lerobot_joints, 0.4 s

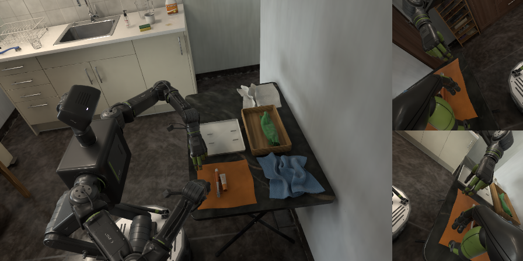R joints 74 51 -73 110 100 -65 -31, 416 -111 56, 1 0 -100, 7 100 0, 22, tips 15 28 124, 24 65 126, 6 65 125, -10 40 66, -21 39 59. L joints 83 52 -85 115 98 -56 -21, 408 100 54, 0 0 -100, -18 98 0, 62, tips 15 -9 124, 24 -86 126, 6 -86 126, -10 -40 66, -22 -39 60. Torso joints 255. Base. Camera 546 -771 1029, -10 74 -66, 99 0 -15
{"right_j1.pos": 74.2, "right_j2.pos": 50.5, "right_j3.pos": -73.0, "right_j4.pos": 110.5, "right_j5.pos": 100.0, "right_j6.pos": -65.1, "right_j7.pos": -30.8, "right_grip.pos": 23, "right_thumb_x.pos": 15.1, "right_thumb_y.pos": 28.3, "right_thumb_z.pos": 124.4, "right_index_x.pos": 24.0, "right_index_y.pos": 65.2, "right_index_z.pos": 125.8, "right_middle_x.pos": 6.1, "right_middle_y.pos": 64.9, "right_middle_z.pos": 124.9, "right_ring_x.pos": -9.9, "right_ring_y.pos": 40.1, "right_ring_z.pos": 65.8, "right_little_x.pos": -21.3, "right_little_y.pos": 38.8, "right_little_z.pos": 59.5, "left_j1.pos": 82.9, "left_j2.pos": 51.7, "left_j3.pos": -84.9, "left_j4.pos": 114.7, "left_j5.pos": 98.0, "left_j6.pos": -56.4, "left_j7.pos": -20.5, "left_grip.pos": 64, "left_thumb_x.pos": 15.1, "left_thumb_y.pos": -9.5, "left_thumb_z.pos": 124.5, "left_index_x.pos": 23.9, "left_index_y.pos": -86.4, "left_index_z.pos": 125.6, "left_middle_x.pos": 6.3, "left_middle_y.pos": -86.3, "left_middle_z.pos": 125.6, "left_ring_x.pos": -10.0, "left_ring_y.pos": -39.8, "left_ring_z.pos": 65.7, "left_little_x.pos": -21.6, "left_little_y.pos": -38.8, "left_little_z.pos": 59.7, "t1.pos": 255.4, "forward.pos": 0.0, "left.pos": 0.0, "turn_left.pos": 0.0}

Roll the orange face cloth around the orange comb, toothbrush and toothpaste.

{"right_j1.pos": 73.8, "right_j2.pos": 50.4, "right_j3.pos": -73.2, "right_j4.pos": 110.4, "right_j5.pos": 99.6, "right_j6.pos": -64.7, "right_j7.pos": -30.9, "right_grip.pos": 23, "right_thumb_x.pos": 15.1, "right_thumb_y.pos": 28.3, "right_thumb_z.pos": 124.7, "right_index_x.pos": 23.8, "right_index_y.pos": 64.8, "right_index_z.pos": 125.5, "right_middle_x.pos": 6.1, "right_middle_y.pos": 65.1, "right_middle_z.pos": 124.9, "right_ring_x.pos": -9.9, "right_ring_y.pos": 39.9, "right_ring_z.pos": 66.4, "right_little_x.pos": -21.1, "right_little_y.pos": 38.9, "right_little_z.pos": 60.0, "left_j1.pos": 82.4, "left_j2.pos": 51.7, "left_j3.pos": -85.0, "left_j4.pos": 114.6, "left_j5.pos": 97.6, "left_j6.pos": -56.0, "left_j7.pos": -20.7, "left_grip.pos": 30, "left_thumb_x.pos": 15.1, "left_thumb_y.pos": -26.9, "left_thumb_z.pos": 124.5, "left_index_x.pos": 23.9, "left_index_y.pos": -66.9, "left_index_z.pos": 125.5, "left_middle_x.pos": 6.3, "left_middle_y.pos": -67.7, "left_middle_z.pos": 125.6, "left_ring_x.pos": -10.0, "left_ring_y.pos": -40.3, "left_ring_z.pos": 65.6, "left_little_x.pos": -21.1, "left_little_y.pos": -39.0, "left_little_z.pos": 59.1, "t1.pos": 255.4, "forward.pos": 0.0, "left.pos": 0.0, "turn_left.pos": 0.0}
